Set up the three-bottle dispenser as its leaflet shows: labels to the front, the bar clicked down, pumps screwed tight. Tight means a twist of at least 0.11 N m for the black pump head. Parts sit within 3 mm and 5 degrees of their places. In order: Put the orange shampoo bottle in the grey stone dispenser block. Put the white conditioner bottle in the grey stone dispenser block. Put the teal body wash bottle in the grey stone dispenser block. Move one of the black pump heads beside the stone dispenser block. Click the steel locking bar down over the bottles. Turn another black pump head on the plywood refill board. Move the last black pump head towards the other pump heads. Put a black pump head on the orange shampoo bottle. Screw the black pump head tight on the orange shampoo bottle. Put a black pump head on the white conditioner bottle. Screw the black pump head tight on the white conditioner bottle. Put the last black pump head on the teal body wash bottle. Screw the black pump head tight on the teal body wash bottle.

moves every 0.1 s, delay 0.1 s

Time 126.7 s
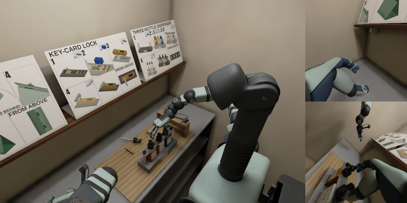C534 R507669419478596484421472445065t511499604i520577606m506578605r492534555e604613440 L418659334453564561579499561047t512491604i520431605m506431605r492466555e467583279

R502507509506500491500t502501501i500497500m500495500
R503514510511500484500i500494500m500494500
R501519506513500481500t500501500i500491499m500495500
R499519502512500483500t500499500i500492500m500495500
R500512499507500490500i500498500m500495500
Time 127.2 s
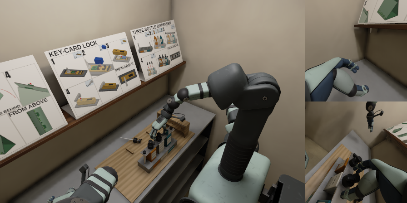C534 R508677424503600501418503443057t513500605i520569605m505571605r492534555e591603439 L418659334453564561579499561047t512491604i520431605m506431605r492466555e467583279

Rt500501500i500499500m500499500
Rt500508500i500498499m500498499
Rt500501500i500499500m500498500
Rt500501500i500499500
Rt500503500
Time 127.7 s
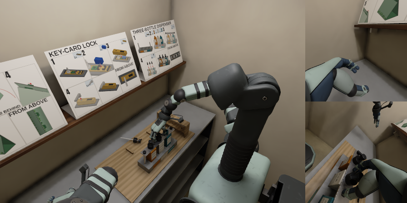C534 R509678424506600503418507443052t513503605i520567605m505567605r492534555e589602438 L418659334453564561579500561047t512491604i520431605m506431605r492466555e467583279

Rt500507500
Rt500503500
Rt500507500i499496500m500496499r500500499
Rt500501500i499500500m500501500r500500501
R500500499t500503500i500498500m500498500r500500501
